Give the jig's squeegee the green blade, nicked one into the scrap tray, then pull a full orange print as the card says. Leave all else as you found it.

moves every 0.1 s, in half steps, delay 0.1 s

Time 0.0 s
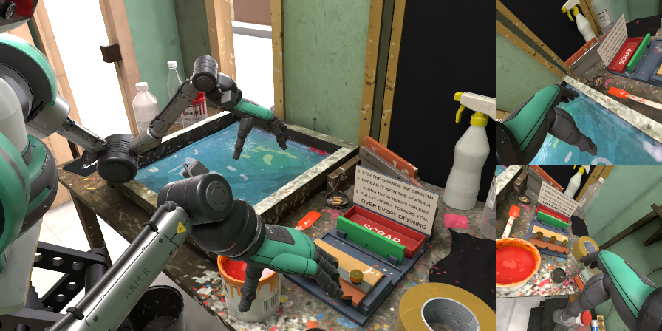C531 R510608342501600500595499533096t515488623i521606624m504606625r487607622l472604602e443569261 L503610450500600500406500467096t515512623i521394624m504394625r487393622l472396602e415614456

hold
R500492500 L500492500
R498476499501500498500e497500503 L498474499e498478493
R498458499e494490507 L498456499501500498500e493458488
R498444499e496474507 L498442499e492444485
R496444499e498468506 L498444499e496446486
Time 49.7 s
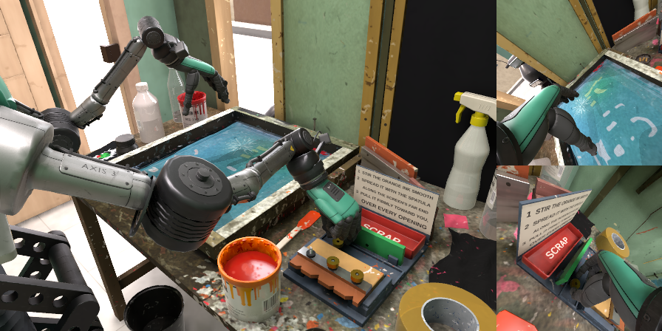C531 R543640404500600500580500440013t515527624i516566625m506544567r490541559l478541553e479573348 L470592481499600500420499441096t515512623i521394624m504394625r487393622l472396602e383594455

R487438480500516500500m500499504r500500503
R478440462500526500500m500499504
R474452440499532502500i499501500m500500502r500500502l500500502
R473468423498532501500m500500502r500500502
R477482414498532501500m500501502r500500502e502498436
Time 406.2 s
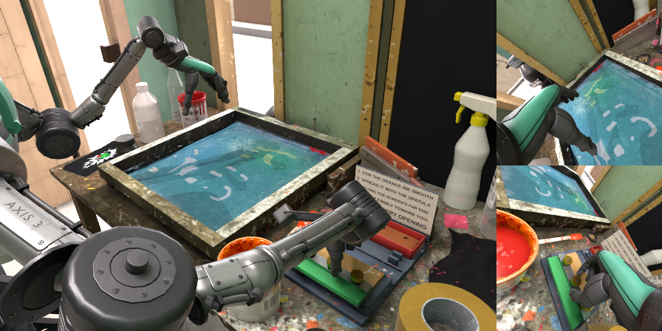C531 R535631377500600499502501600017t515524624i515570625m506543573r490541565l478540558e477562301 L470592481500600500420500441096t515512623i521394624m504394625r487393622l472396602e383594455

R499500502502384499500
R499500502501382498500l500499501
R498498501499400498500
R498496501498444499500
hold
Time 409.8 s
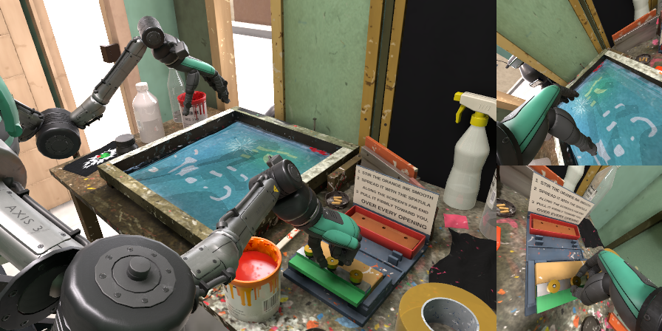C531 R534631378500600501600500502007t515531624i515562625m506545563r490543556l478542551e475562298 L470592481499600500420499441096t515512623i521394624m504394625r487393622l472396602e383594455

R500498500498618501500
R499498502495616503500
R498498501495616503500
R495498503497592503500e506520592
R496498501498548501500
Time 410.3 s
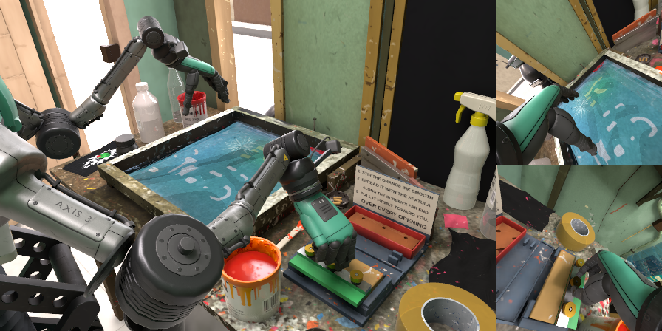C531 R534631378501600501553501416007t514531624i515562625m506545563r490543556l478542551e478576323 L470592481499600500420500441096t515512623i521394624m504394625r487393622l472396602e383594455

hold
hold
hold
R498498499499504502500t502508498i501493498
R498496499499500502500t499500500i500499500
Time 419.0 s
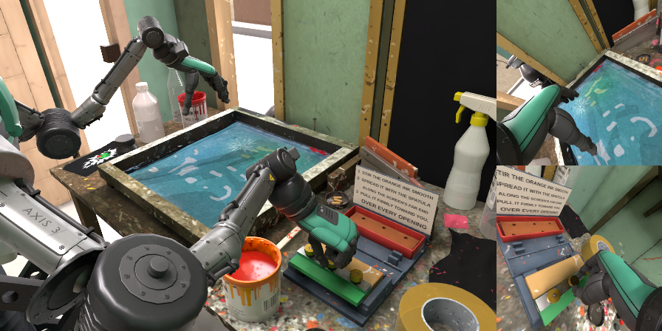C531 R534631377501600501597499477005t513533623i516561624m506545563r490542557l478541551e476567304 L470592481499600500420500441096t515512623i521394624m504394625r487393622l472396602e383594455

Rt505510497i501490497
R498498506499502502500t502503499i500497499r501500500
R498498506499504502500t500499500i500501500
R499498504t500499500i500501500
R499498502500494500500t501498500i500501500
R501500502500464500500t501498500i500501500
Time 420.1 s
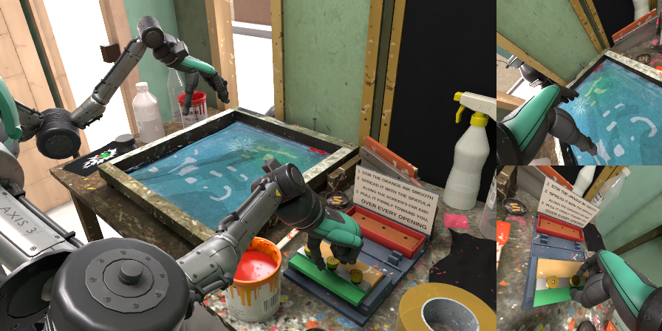C531 R534631377500600500595500530018t514524624i515569625m506544566r490541559l478540554e474560295 L470592481500600500420500441096t515512623i521394624m504394625r487393622l472396602e383594455

Rr500500502l500500503
hold
Rm500500501r500500502l500500502
Rr500500502
Rr500500502
Rr500500502
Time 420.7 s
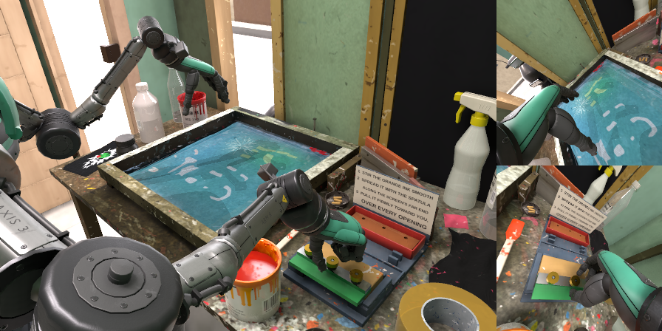C531 R534630377500600501592500539018t515524625i516570625m506543574r490540565l478539559e474559294 L470592481499600500420500441096t515512623i521394624m504394625r487393622l472396602e383594455

hold
R498502501
R497502503
R499502504
R499500504
R499500502
hold
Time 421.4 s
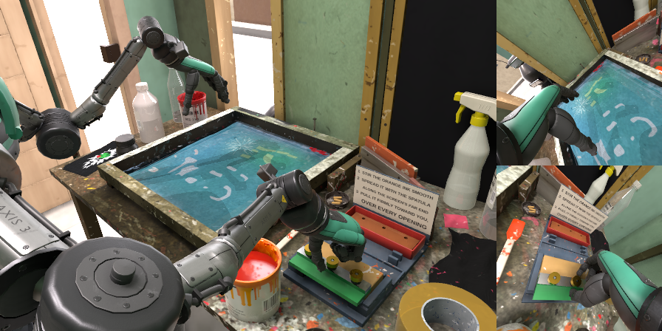C531 R534631378500600500592500539018t515524625i516570625m506543574r490540566l478539559e474560294 L470592481499600500420500441096t515512623i521394624m504394625r487393622l472396602e383594455

hold
Rt500507500i499496500
hold
Ri500495500
Rt500506500i500495500
Rt500506499i500495500
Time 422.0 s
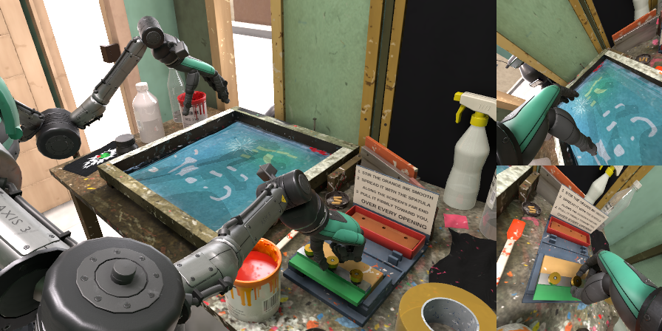C531 R534631378500600501592500539009t515530625i515566625m507543574r490540566l478539559e474560295 L470592481499600500420500441096t515512623i521394624m504394625r487393622l472396602e383594455

Rt500501499i500497500
Rt502511496i502490497m500500499r500500499
Rt503521492i504480492m500500497r500500497l501500497
Rt503529488i505473488
Ri504474489m500500497r500500497
Rm500500497r500500497l501501498
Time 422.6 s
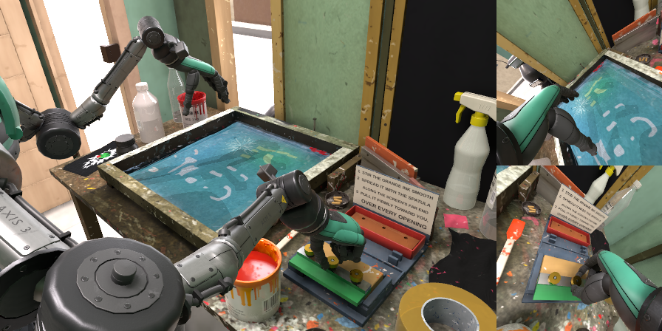C531 R534631378500600501592500539005t515533624i516563625m507543571r490540563l479539557e474560295 L470592481499600500420499441096t515512623i521394624m504394625r487393622l472396602e383594455

Rm500500497l501501498
R499498502m500500497r500500497l500500498
Rm500500497l500500498
Rt503528489m500500497r500500497l500500498
R499498502500506500500
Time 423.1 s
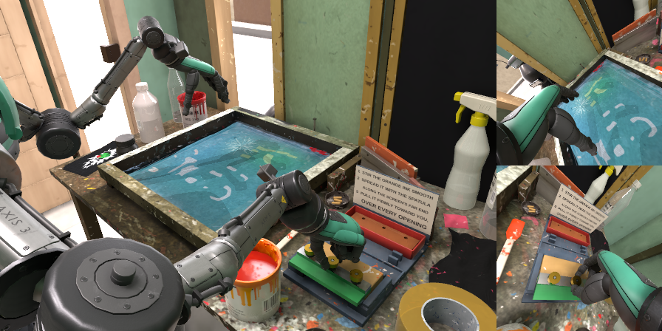C531 R534631378500600500592500539005t515533624i518563625m507543566r491540559l479540553e474560294 L470592481499600500420500441096t515512623i521394624m504394625r487393622l472396602e383594455

R499498502500516500500t504528489m500501498r499501498l500501498e504500507
R499498502500524500500
R499498502500528500500
R499498502500528500500m500501499r500501499l500501499
R499498502500528500500
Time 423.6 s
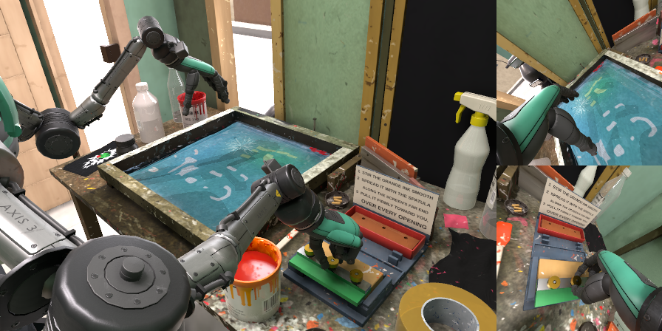C531 R534631378500600501598500522005t513533624i519563625m507544564r490541557l478541551e475561296 L470592481499600500420499441096t515512623i521394624m504394625r487393622l472396602e383594455

R499498502500530500500t507528489r500502499
R500498500498530499500t509528489
R500498500498530499500
R500498500499530502500t511527489
R502498501499522502500
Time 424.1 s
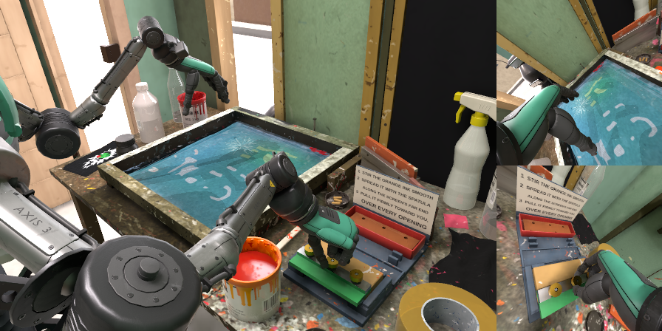C531 R534631378501600500600499496005t511534624i519562625m507545563r490543556l478542551e476565301 L470592481499600500420499441096t515512623i521394624m504394625r487393622l472396602e383594455

R500498500500512500500t513527488
hold
Rt515528488
hold
R500498500500506500500
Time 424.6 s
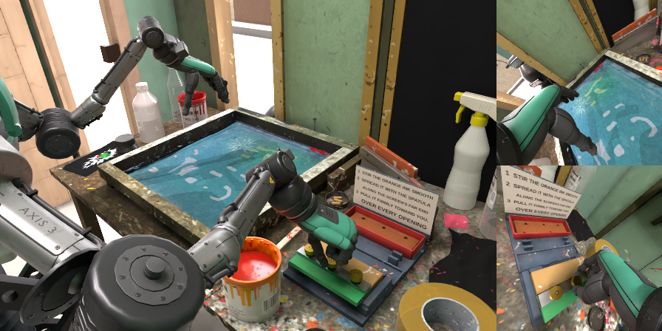C531 R534631378500600501599500488005t511533624i520562625m507545563r490543556l478542551e476567303 L470592481499600500420500441096t515512623i521394624m504394625r487393622l472396602e383594455

R500498500500514500500
R500498500498522499500t515528488
R502498501498524501500
R502498501499526502500
R502498501500526500500t516529487
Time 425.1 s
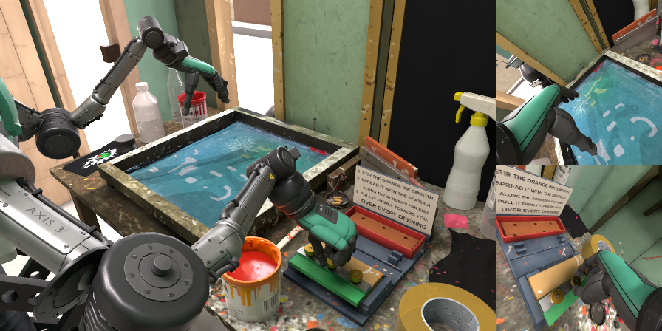C531 R534631378500600500597500474006t512533624i520562625m507545563r490543556l478542551e476569306 L470592481499600500420500441096t515512623i521394624m504394625r487393622l472396602e383594455

R500498500500520500500
hold
R502498501500504500500
hold
hold
R502498501500500500500t509515496i499485495
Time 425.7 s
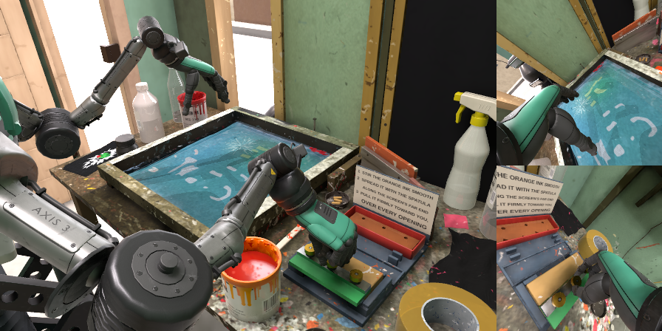C531 R534631378500600500593500463006t513533624i520562625m507545563r490543556l478542551e477570309 L470592481500600500420500441096t515512623i521394624m504394625r487393622l472396602e383594455

R502498501500498500500t500499500i500499500
Ri500501500
Rt501499500i501502500
R498498501t502499500i501503500
R498496501t502499500i501503500
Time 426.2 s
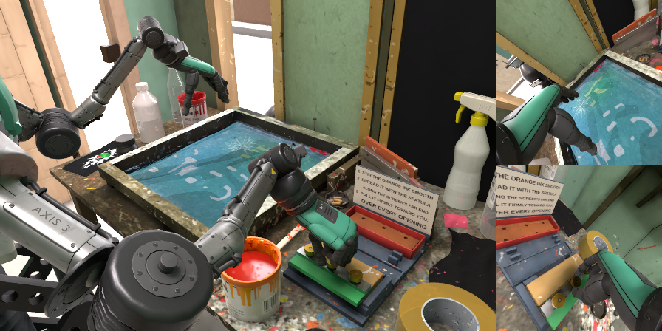C531 R534631378500600500593500464010t511530624i520564625m507545563r490543556l478542551e477570309 L470592481499600500420500441096t515512623i521394624m504394625r487393622l472396602e383594455

R500490500500502500500t502493499i498506500m500499504r500499504l500499503
R498484501500498500500t502494500i496505500m500500506
R489480509500478500500i497502500m500500506r500498507l501498506
R478480518500454500500t501499500i497500500m500500506l500499503e501472469
R466486530500440500500t501500500m500499505r500501503l500500503
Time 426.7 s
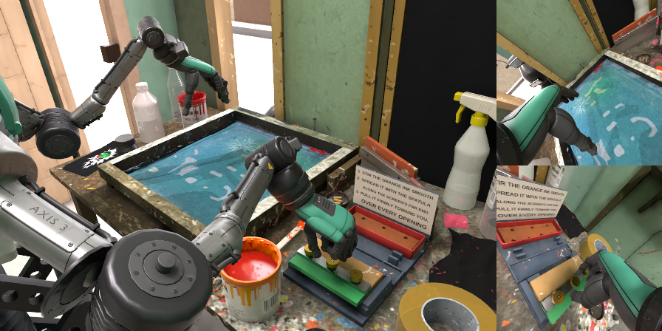C531 R533627380500600500597500474019t514523624i517570625m507545569r490541562l478540556e477569308 L470592481499600500420499441096t515512623i521394624m504394625r487393622l472396602e383594455

R460494536500436500500r500500502l500500502
R468510532500436500500r500500502
R480518519502438499500m500500501r500499502
R491520508502438501500l501500501
R498514501502442501500
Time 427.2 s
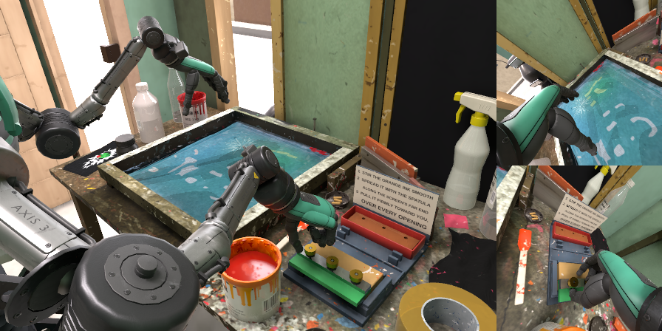C531 R525629387500600500595500530018t515524624i515570625m507544574r490541565l478540558e476564300 L470592481499600500420499441096t515512623i521394624m504394625r487393622l472396602e383594455

R501508498502464499500
Rl500499501
R500500500500498500500
hold
hold
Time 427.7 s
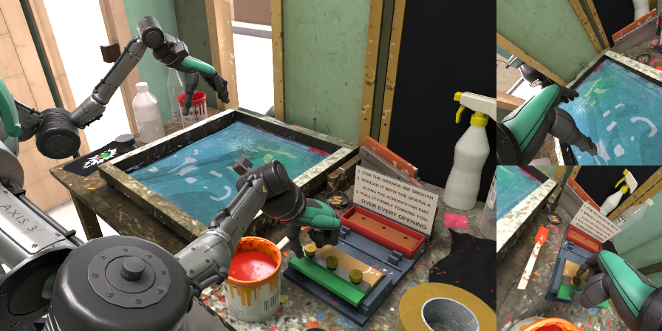C531 R525630387501600500586499551018t515524624i515570625m507544574r490540566l479539559e475561296 L470592481499600500420500441096t515512623i521394624m504394625r487393622l472396602e383594455

hold
R502502501
R502504501
R501504502
hold
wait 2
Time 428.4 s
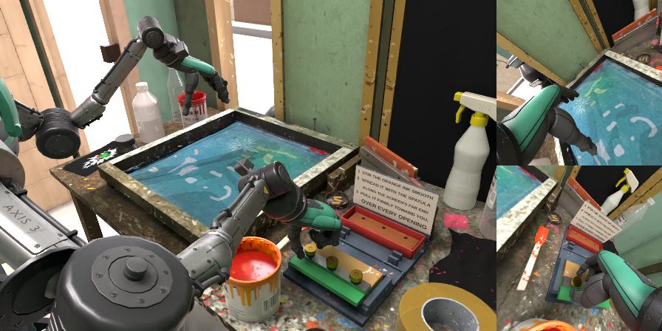C531 R525631387500600500586500550018t515524624i515570625m507544574r490540566l479539560e475562297 L470592481499600500420500441096t515512623i521394624m504394625r487393622l472396602e383594455

Rt500505500i499495500
hold
R500500500t500505500i500494500
Rt500504500i501494500
Rt500504500i501494500
Rt500501500i500498500
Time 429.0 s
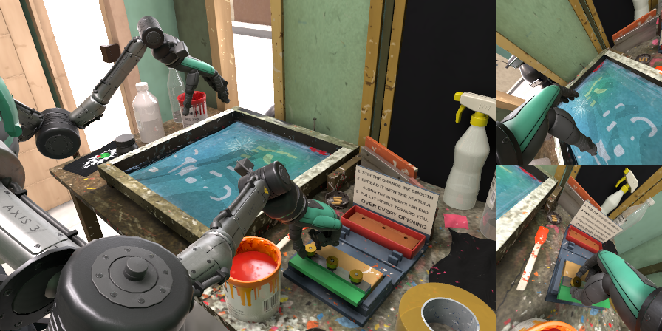C531 R526631387501600500586499550010t515529625i515563626m507544574r490540566l479539560e475562297 L470592481499600500420500441096t515512623i521394624m504394625r487393622l472396602e383594455

Rt501511497i501488496m500500499r500500499l500500499
Rt503521492i504479491m500500497r500500497l501500497
Rt503528489i505473487
Ri505474488m500500497r500500497l501501497
Ri504473488m500500497r500500497l501501497
Rt504527489m500500497
Rt505528489m500500497r500500497l500500498
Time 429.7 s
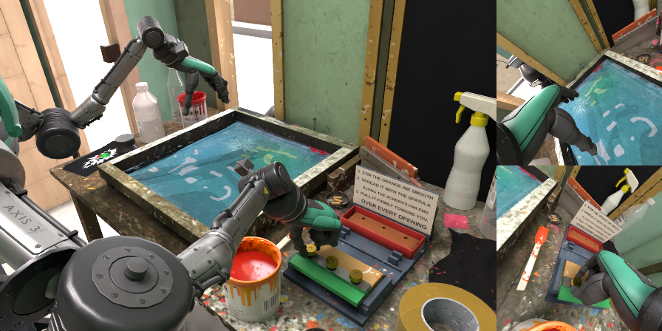C531 R526631387500600500586499550007t514530624i515561625m507544570r490540562l479540555e475562297 L470592481499600500420499441096t515512623i521394624m504394625r487393622l472396602e383594455

hold
Rm500500497r500501497l500500498
R500498500500506500500
R500498500500516500500m500500497l500501498
R500498500500524500500m500500497r499501498
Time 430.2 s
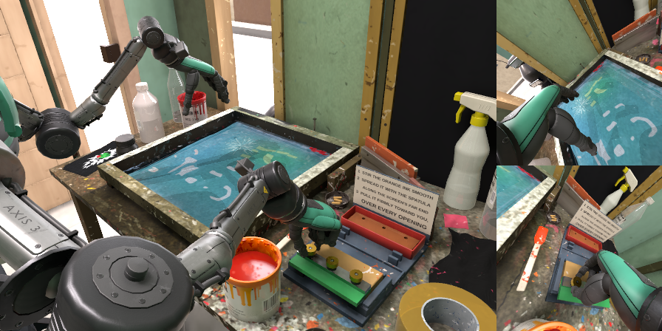C531 R526631387501600500588499548007t514531624i515561625m507544565r490541558l479540552e475562297 L470592481499600500420500441096t515512623i521394624m504394625r487393622l472396602e383594455

R500498500500526500500
R500500500500528500500
R500500500500528500500m500501500r500502499l500501500
R500498500500526500500
R501498498499526502500e506506516
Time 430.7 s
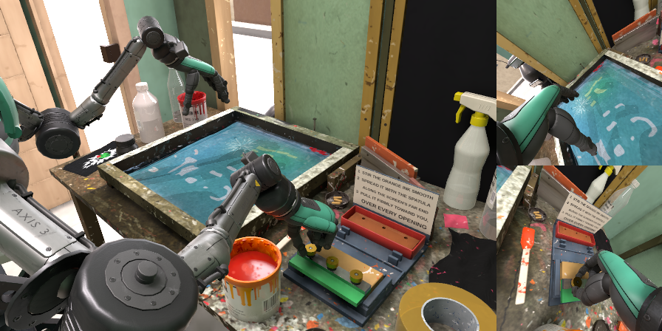C531 R526631387501600501597499526007t512531624i515561625m507545563r490543556l478541551e475565300 L470592481499600500420500441096t515512623i521394624m504394625r487393622l472396602e383594455

R501498498499528502500
R498498499498528499500t508528489i505474488
R498500499498526499500
R498500499500526500500
R500498500500524500500
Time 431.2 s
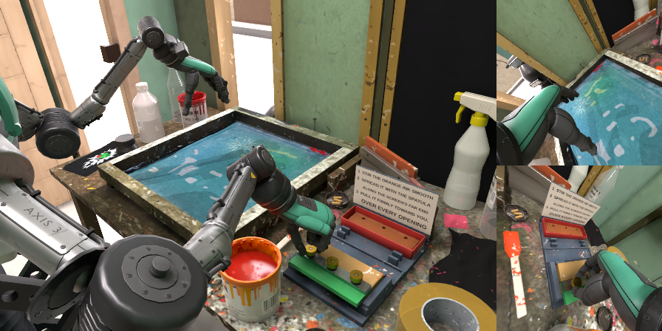C531 R526631387500600500600500503007t511531624i516561625m507545563r490543556l478542551e476568305 L470592481499600500420499441096t515512623i521394624m504394625r487393622l472396602e383594455

R500498500500516500500t510528489
R498498499500510500500
R498498499500510500500
R498498499499510502500t512528489i504474489
R500498500499510502500
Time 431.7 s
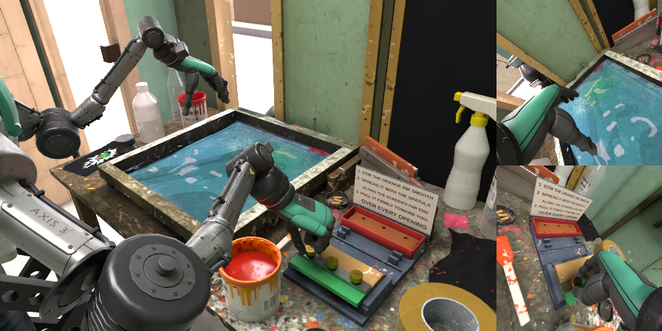C531 R526631387500600501599500490007t511531624i516561625m507545563r490543556l478542551e476570308 L470592481499600500420499441096t515512623i521394624m504394625r487393622l472396602e383594455

R500498500500514500500
R498498499498520499500
R498500499498520499500
hold
R499498502
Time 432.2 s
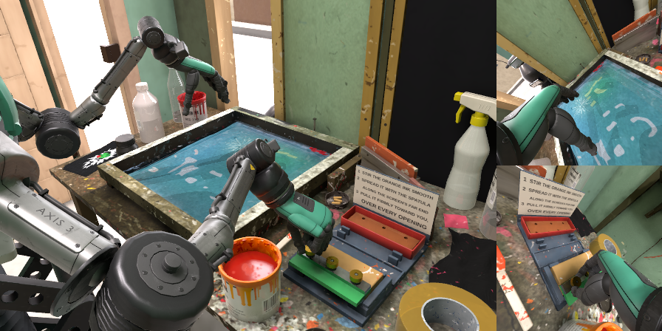C531 R526631386500600500597500476007t514531624i515561625m507545563r490543556l478542551e476572311 L470592481499600500420500441096t515512623i521394624m504394625r487393622l472396602e383594455

hold
hold
R499500502500500500500
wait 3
Rt507525490i504478490
R502498507t503511497i502490497
R502498509t500499500i500501500
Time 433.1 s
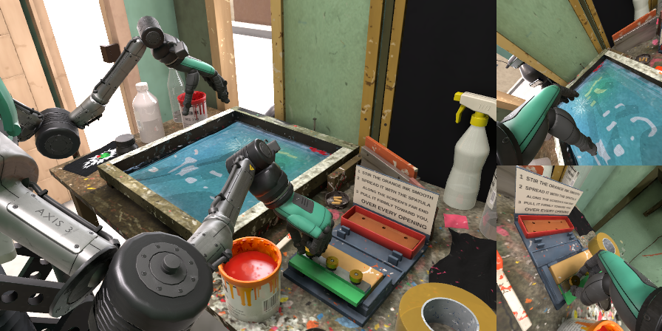C531 R525631386500600499597500476006t516531624i516560625m507545563r490543556l478542551e476572311 L470592481500600500420500441096t515512623i521394624m504394625r487393622l472396602e383594455

Rt500499500
R502498507502498501500t501499500i500501500
Rt502499500i500501500
Rt502497500i500502500
Rt501494500i500506500m500498503r500498504l501498502
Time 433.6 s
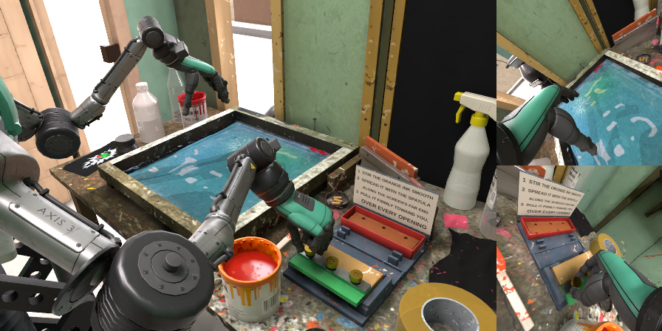C531 R526631387500600500597500476012t515527624i515564626m507545563r490543556l478542551e476573311 L470592481499600500420500441096t515512623i521394624m504394625r487393622l472396602e383594455

Rt500495500i500506500m500499504l501497503
Rt499498500m499499509r500498507l500498505
Ri500501500m499500506r500500504
Rm499500506r500500504l500500502
Rm500500502l501500502
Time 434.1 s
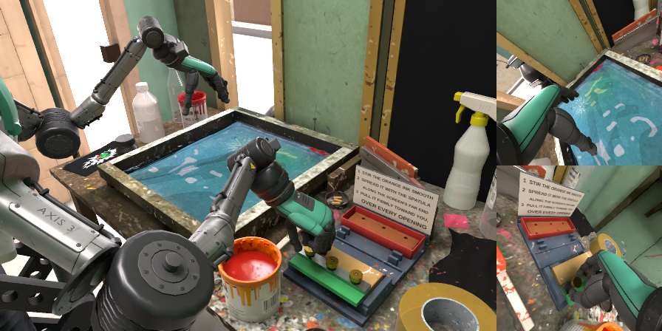C531 R526631387500600500597500477019t515523624i515570626m506543571r490541562l478539556e476573311 L470592481499600500420500441096t515512623i521394624m504394625r487393622l472396602e383594455

R498498499m500500502r500500502
Rr500500502l501500502
R500492500l500500502
R500486500r500499501
R502474499500494500500
R503466497500484500500
